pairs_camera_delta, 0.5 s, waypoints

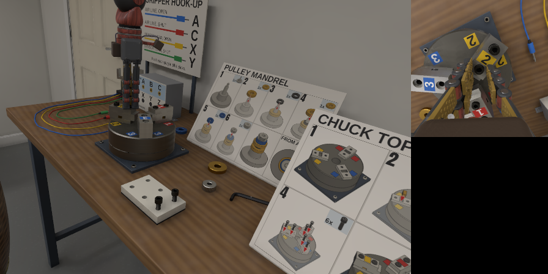R -226 -108 810, -11 91 40, -40 -41 82, 22. Camera 408, 11 -91 -41

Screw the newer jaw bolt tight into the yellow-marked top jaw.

position x=+0 y=+1 z=+0 rotation rx=+0.9 ry=-5.9 rz=-2.5 grip=-22
